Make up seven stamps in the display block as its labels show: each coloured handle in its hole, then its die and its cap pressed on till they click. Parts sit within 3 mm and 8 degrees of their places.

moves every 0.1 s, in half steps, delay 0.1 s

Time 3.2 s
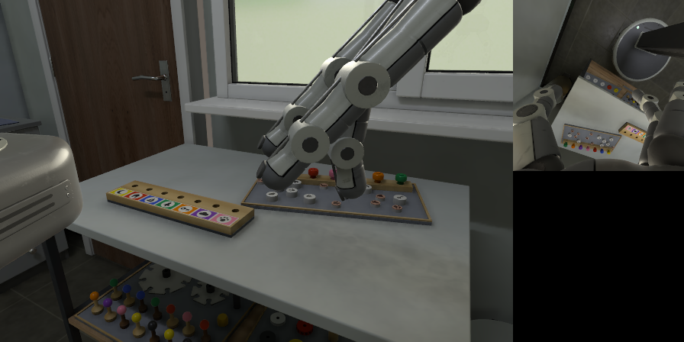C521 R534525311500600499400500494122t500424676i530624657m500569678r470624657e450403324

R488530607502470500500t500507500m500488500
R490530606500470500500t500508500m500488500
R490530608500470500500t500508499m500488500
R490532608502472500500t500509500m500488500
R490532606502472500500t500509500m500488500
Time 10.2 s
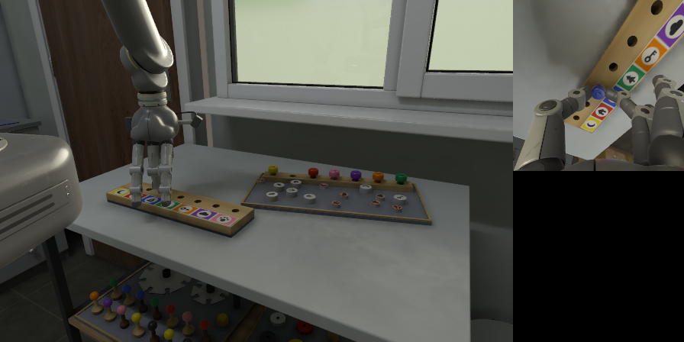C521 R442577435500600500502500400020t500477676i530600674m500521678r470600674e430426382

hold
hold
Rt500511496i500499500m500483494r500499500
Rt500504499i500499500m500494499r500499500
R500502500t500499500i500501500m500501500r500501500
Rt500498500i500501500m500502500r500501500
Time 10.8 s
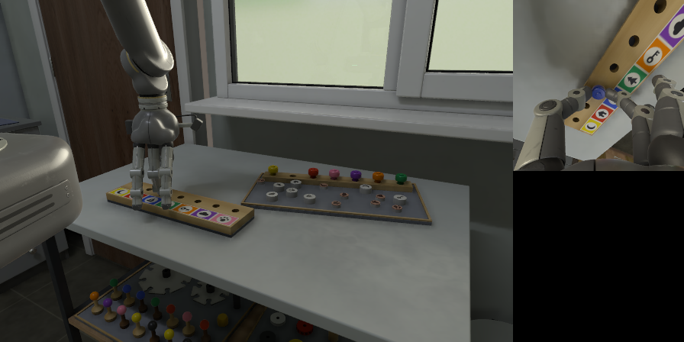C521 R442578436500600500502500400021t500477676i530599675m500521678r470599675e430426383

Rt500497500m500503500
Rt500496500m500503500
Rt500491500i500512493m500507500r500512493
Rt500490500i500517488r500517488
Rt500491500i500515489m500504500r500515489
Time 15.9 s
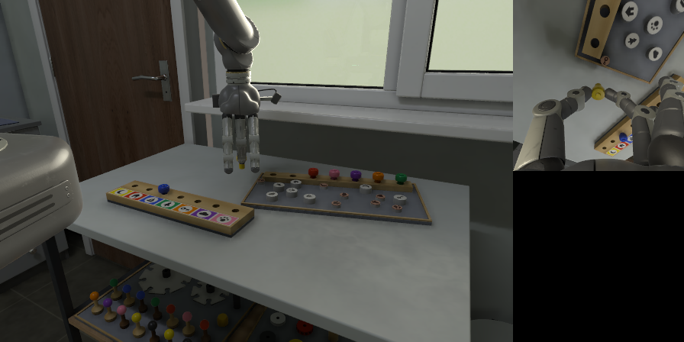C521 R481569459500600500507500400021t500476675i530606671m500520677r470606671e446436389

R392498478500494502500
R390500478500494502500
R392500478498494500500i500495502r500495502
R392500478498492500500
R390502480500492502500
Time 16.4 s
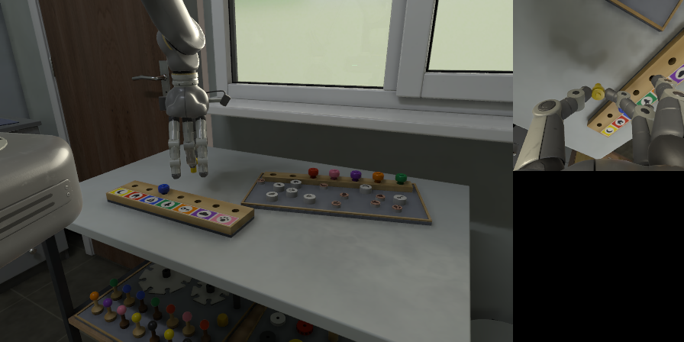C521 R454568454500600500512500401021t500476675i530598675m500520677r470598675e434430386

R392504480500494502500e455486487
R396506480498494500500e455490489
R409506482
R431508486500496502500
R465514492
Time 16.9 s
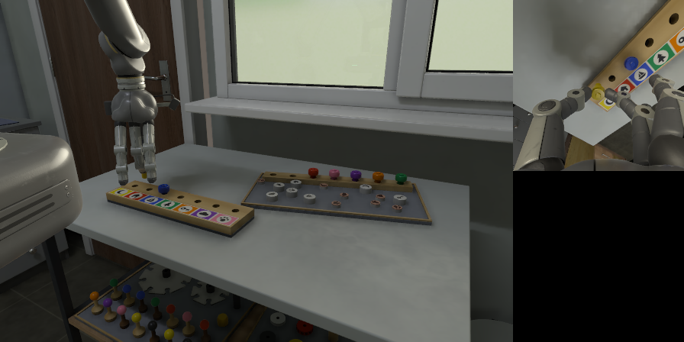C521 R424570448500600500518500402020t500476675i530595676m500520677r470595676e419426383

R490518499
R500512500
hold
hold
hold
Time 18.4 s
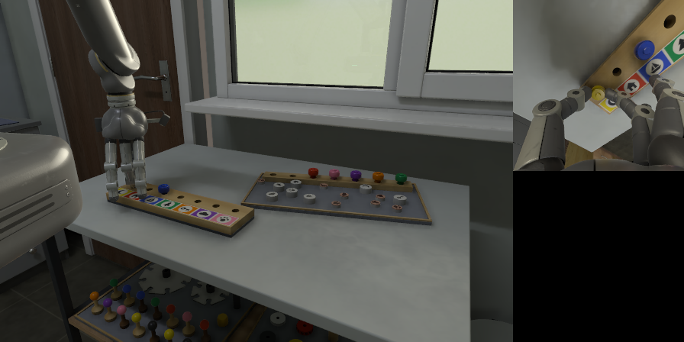C521 R421579447500600500519500402020t500477675i530595676m500520677r470595676e418431387

Rt500507498m500490497
R500502500t500499500m500499500
Rt500498500m500501500
R500500500t500497500m500502500
R500496500t500496500m500503500
R500490500t500493500i500509496m500507500r500509496
R500472500i500517491m500507500r500517491
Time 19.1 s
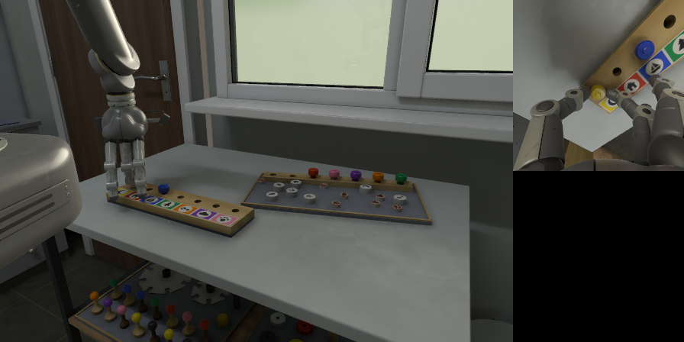C521 R421578447500600500519500402028t500473675i530595676m500524678r470595676e418431387

R504460500i500517490r500517490
R528468501i500516489r500516489
R556484504500500498500i500514489r500514489
R583492509500500496500i500511492r500511492e538500502
R601492511501500494500i500507494r500507494e546502503
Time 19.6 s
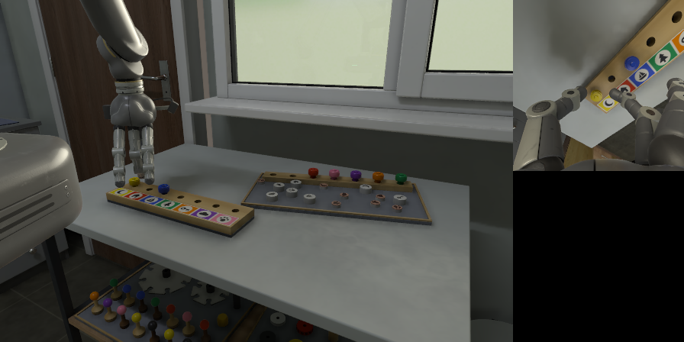C521 R432571449502600500519500402039t500467675i530621660m500530678r470621660e423427384

R612494510501500494500
R612496508501500494500
R610496510503500494500
R610498510503500494500i500503497r500503497
R612498510501500494500i500503497r500503497
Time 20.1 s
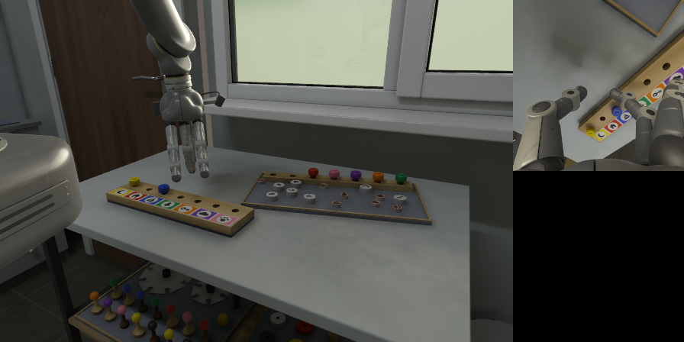C521 R463570451507600502519500402039t500467675i530619662m500530678r470619662e435429386

R610498510501500494500i500503497r500503497
R610498510503500494500i500503497r500503497
R610498510503500494500i500503497r500503497e549520507
R612500510501500492500e551524508
R612500510501500492500i500505496r500505496
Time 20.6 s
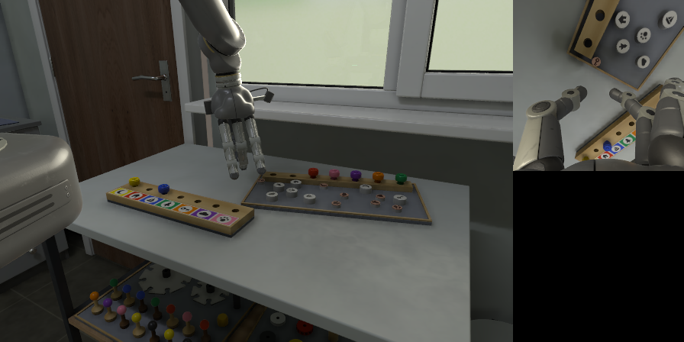C521 R494569454512599502520500402039t500467675i530615665m500530678r470615665e449435388

R608502508503502494500i500506495r500506495
R610502510503502494500
R610504510503500494500i500505496r500505496
R608506510503500494500i500505496r500505496
R590506508501500494500i500505496r500505496
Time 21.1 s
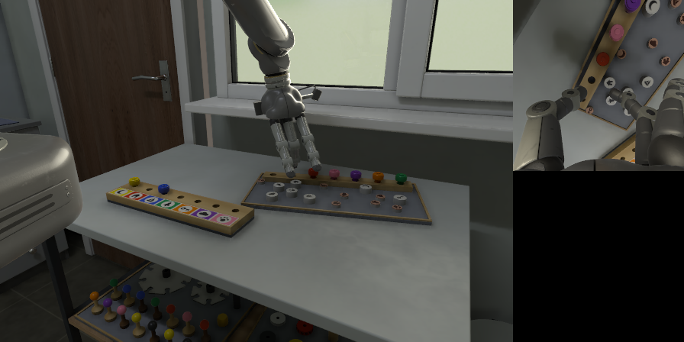C521 R521570457517599503519500402039t500467675i530620661m500530678r470620661e460443390

R568506505501500494500i500503497r500503497
R534510504
R510512501i500502498
R500508502
hold
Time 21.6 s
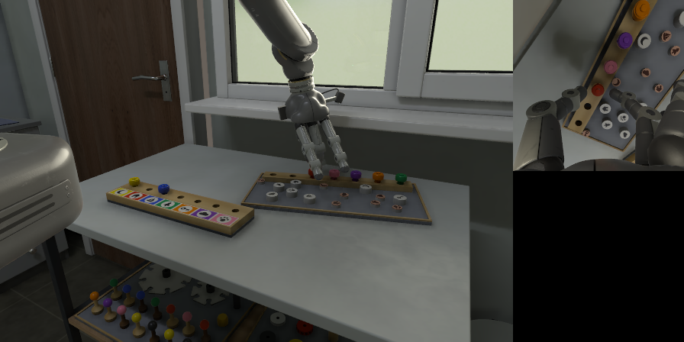C521 R534573458519598503519500402039t500467675i530624657m500530678r470624657e467451392

R498500500
hold
hold
hold
R500516500t500504500m500496500
R498530500
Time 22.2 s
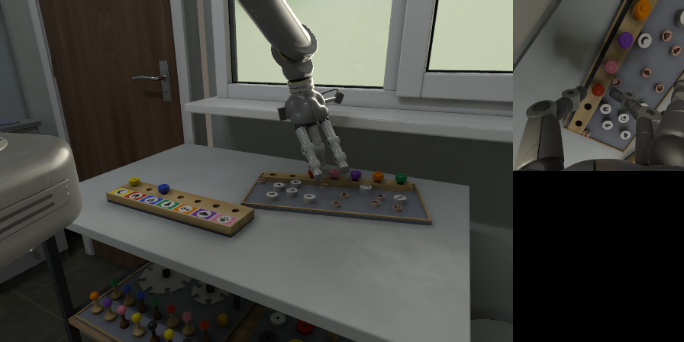C521 R533573458520598504519500402039t500467675i530625657m500530678r470624657e467452392

R498530500m500496500
R500516500t500504500m500496500
Rt500504500m500496500
Rm500496500
R500496500t500504500m500496500
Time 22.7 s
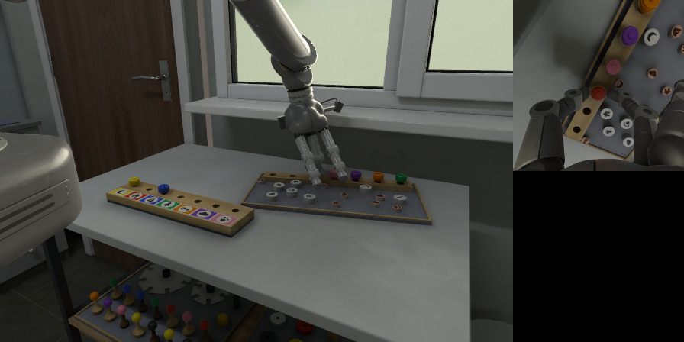C521 R533578458520598504519500402028t500473675i530625657m500524678r470624657e467454393

R500488500m500496500
R500468498t500499500m500499500e502480486
R494454497t500504499i500497503m500491497r500497502
R468462495t500510497i500493506m500483494r500493506
R437480491t500514495m500479491r500492506
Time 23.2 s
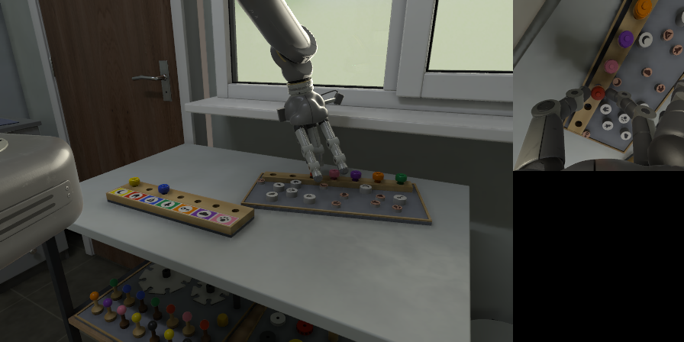C521 R532571457520598504519500402023t500474676i530624658m500521678r470622659e465448391

R409492486500502500500i500492506m500481492r500492506
R395494482500504500500t500515495i500492506m500480492r500492506
R389494482i500492506r500492505
R389496482498502500500i500492505r500492505
R391498482498504500500t500514495i500492505r500492505
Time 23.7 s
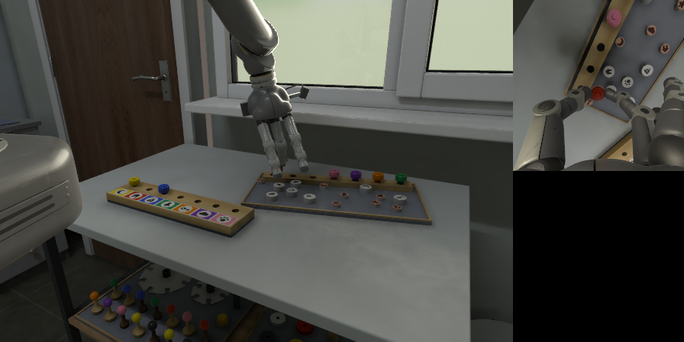C521 R508569454520598504517501401021t500476675i530612667m500520677r470611667e451438389

R389498482i500492505r500492505e441470489
R389498482498502502500i500492505r500492504
R389500482500502502500i500493504r500491504
R389500484500504500500
R389500484
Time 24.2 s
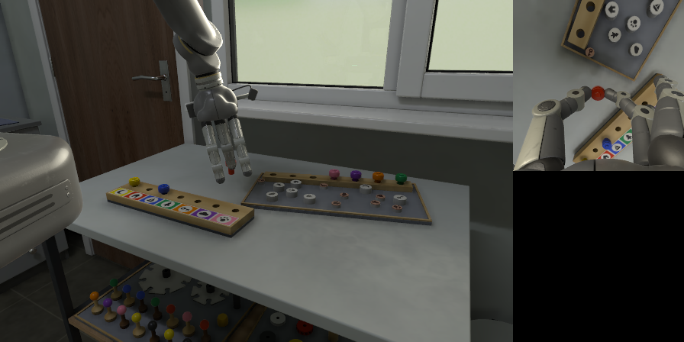C521 R475568448520598504514501401021t500476675i530600675m500520677r470598674e429428385

R391502482498502500500
R391504482
R391504484500504502500
R393506482
R405508484498502500500e425504486
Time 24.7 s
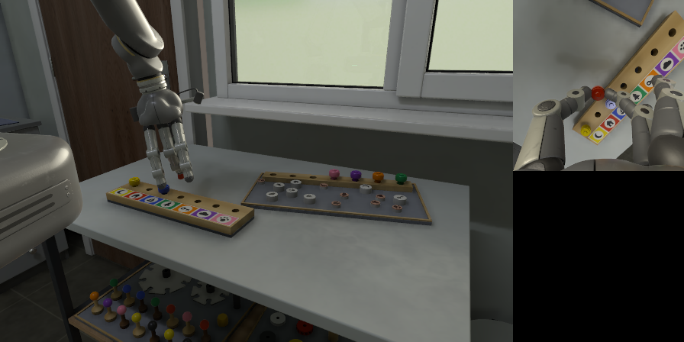C521 R444569444520598503511501401021t500476675i530599675m500520677r470596675e412425380

R425510488e423512489
R456514493e452514499
R488516499e479512506
R502512500e493508507
hold
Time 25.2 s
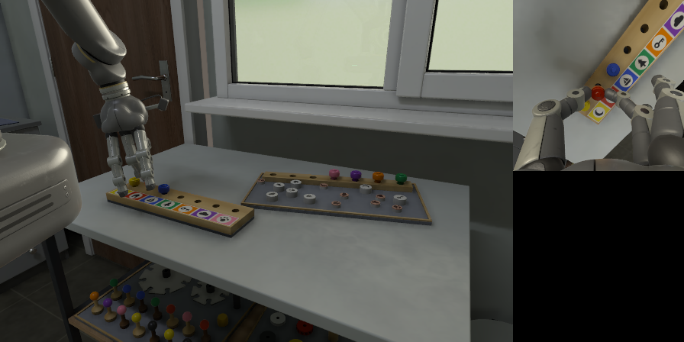C521 R431573441520598502511500401021t500476675i530599675m500520677r470596675e400428380

hold
hold
R502504500
R502508500e494506503
R502512500e487510505
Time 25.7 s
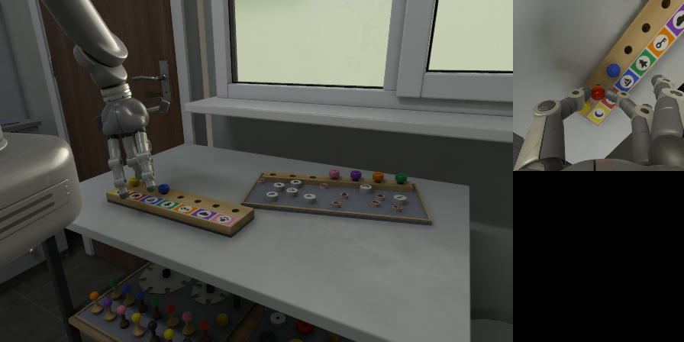C521 R431573441520598502511500401021t500476675i530599675m500520677r470596675e399429381

R502516500e487514509
R502522500e489516511
R500522500e489516511
hold
R500504500
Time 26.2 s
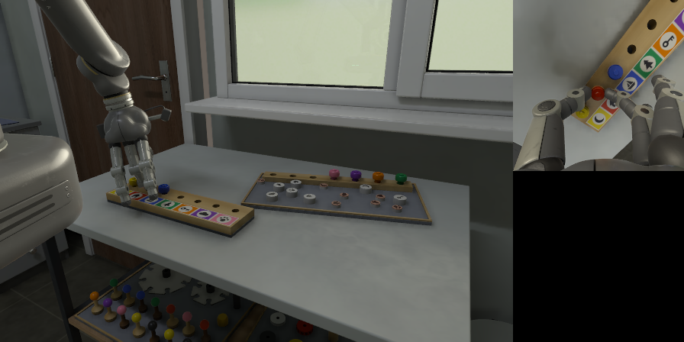C521 R431578441520598502511500401021t500476675i530599675m500520677r470596675e396432383

R500500500
hold
Rt500511497i500499500m500485495r500499501
Rt500504499m500495499
Rt500499500i500501500m500501500r500500499e492504499
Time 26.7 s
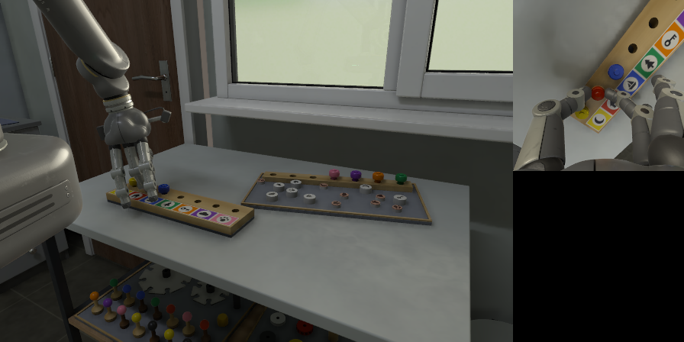C521 R431579441520598502511500401021t500476675i530598675m500520678r470595676e396433383

Rt500498500i500501500m500502500r500500499
Rt500496500m500502500e488504499
R500496500t500496500m500503500r500501500
R500490498t500493500i500512492m500508500r500511495
R502474498t500495500i500519488m500507500r500520490
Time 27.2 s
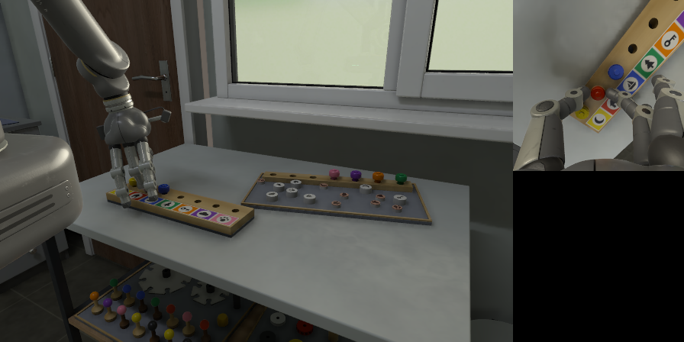C521 R431578441520598502511500401029t500472676i530599675m500524678r470596675e394433382

R506460501i500519487r500523486
R532462504500498500500i500514490r500517488
R564474507500494500500r500510492
R591482510500492500500r500506495
R603486511500492500500i500505496
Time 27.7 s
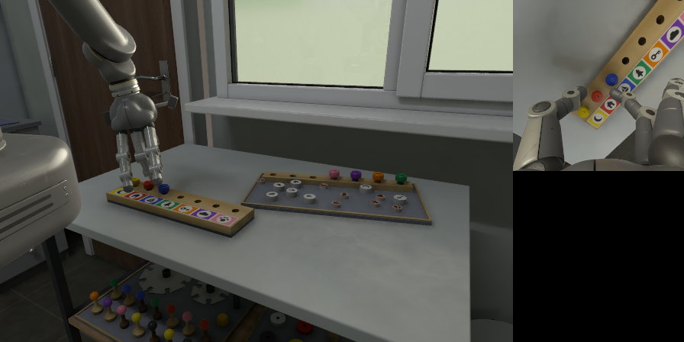C521 R441570442520598503514500401039t500468676i530620661m500530678r470622659e402428381

R609490514500492500500i500505496
R611494514500490500500r500501499
R611496512500490500500
R611496512502490500500
R611498512502490500500i500502498e581510515
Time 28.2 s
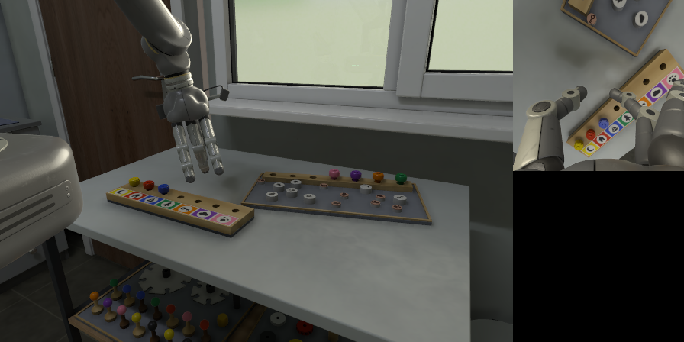C521 R471567446519598504523500403039t500467676i530623658m500530678r470624657e421429386

R611502512500492500500e579514515
R611502512500492500500
R609502512502490500500
R609502512502490500500
R611502512502490498500
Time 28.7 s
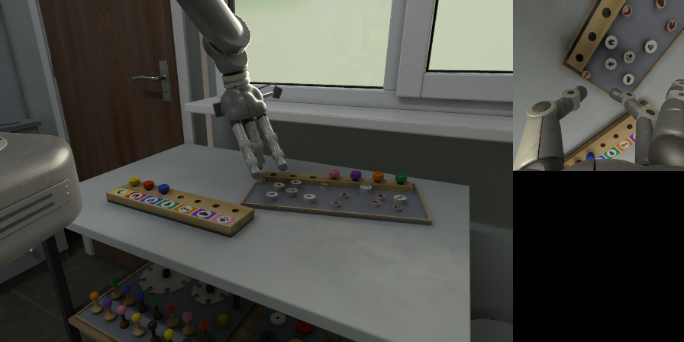C521 R502568449518598506532500405039t500467676i530623659m500530678r470624657e442435390

R609504512500490498500
R609506512500492500500
R611506512502492500500
R609508512502490500500
R595508511502492498500
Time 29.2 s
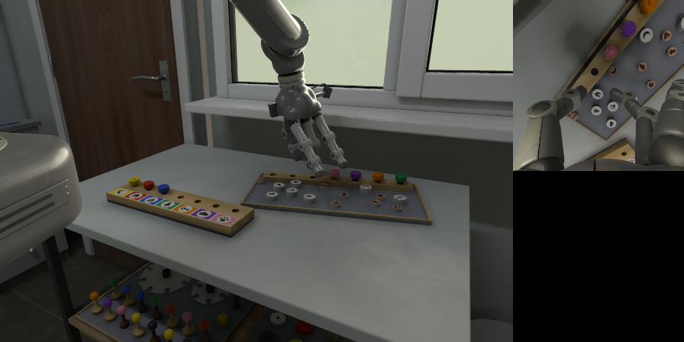C521 R533569453518598507540500408039t500467676i530623659m500530678r470624657e463448392

R576510508502494498500
R542512505
R514514502
R500508502
hold
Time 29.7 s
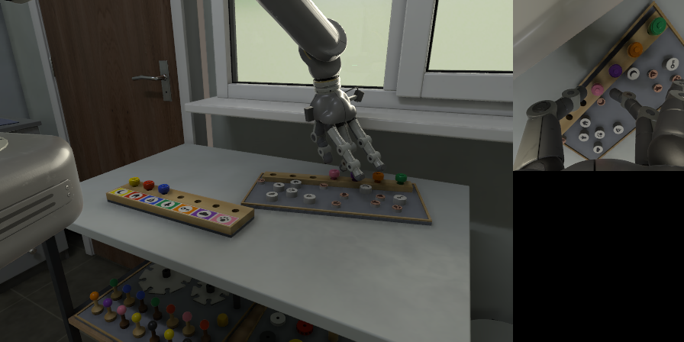C521 R547572454518598509543500410039t500467676i530623659m500530678r470624657e470455392

hold
hold
R498516500t500504500i500502498m500495500
R498532500
R500530500t500504500m500495500
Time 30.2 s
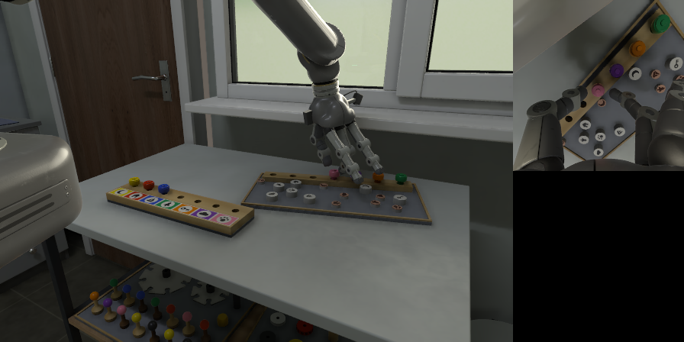C521 R546575454518598509543500410036t500469676i530622659m500528678r470625657e470455392

R500514500500498500500t500504500m500495500
Rt500504500m500495500
Rt500504500m500495500
R500496500t500504500m500495500
R500488500t500500501m500498499
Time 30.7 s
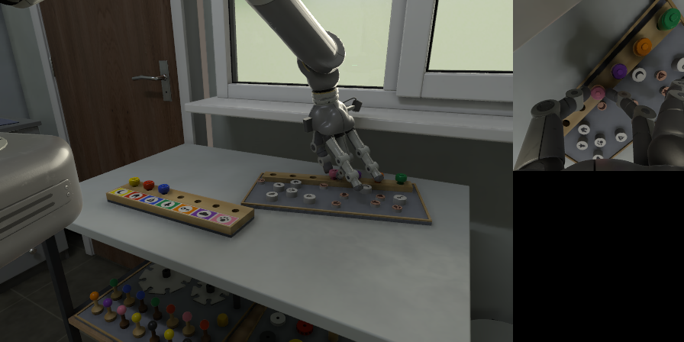C521 R546578454518598509544500410024t500474676i530622660m500522679r470625657e471457393

R500468500t500505498i500501499m500491496r500497503
R496454498500502500500t500510496i500497502m500483493r500493506e493470487
R479462486500506500500t500514494i500494505m500479491r500493506
R459482469500512500500i500493506m500480492r500492506
R435490455500520500500i500494504m500479492r500492506
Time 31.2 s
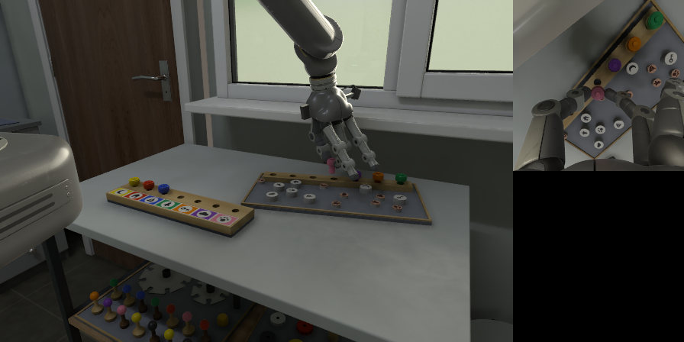C521 R541570451518598508540500408021t500476675i530614666m500520677r470617663e467448390

R416490442500524500500t500513496i500495503r500492506
R410492436498526500500i500495503r500492505
R410496436498526500500i500493504r500492505
R410500436498526500500i500492504r500492505
R410500436498526502500i500493504r500492505
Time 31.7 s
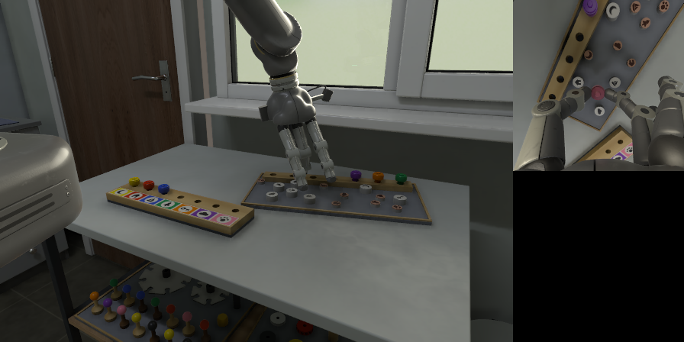C521 R517568434520598504517501401021t500476675i530604672m500520677r470605671e447433386

R410500436498526502500i500494503r500493504
R410502436498526502500i500494503r500496502
R410504436498526500500e438472479
R414506438498526500500i500496501r500498501
R427508450498522502500
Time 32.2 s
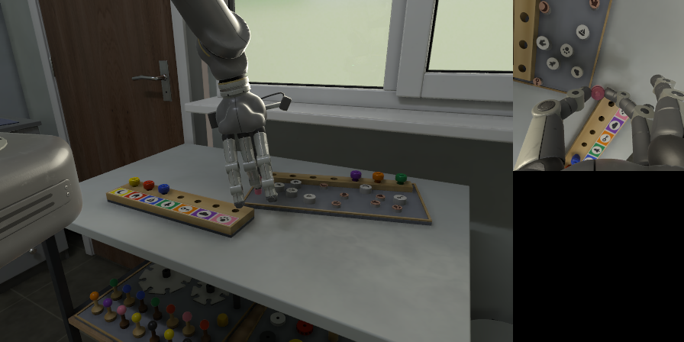C521 R493569416520598499492501400021t500476675i530596676m500520677r470599675e430424380

R448512464498516502500
R474516481
R493518493498502500500
R500512500
hold
